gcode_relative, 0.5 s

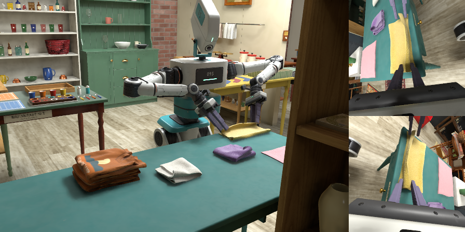R 408 -111 814, 48 47 -74, 84 0 54, 28. L 411 116 813, 48 -47 -74, -84 0 -54, 25. Base. Camera 1562 -1200 1350, -79 54 -29, 56 83 2

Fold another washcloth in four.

T1 G91 G1 X-1.0 Y-0.9 Z2.1
T2 G91 G1 X-0.9 Y0.5 Z2.3 A0.0 B0.3 C0.0 S27.8
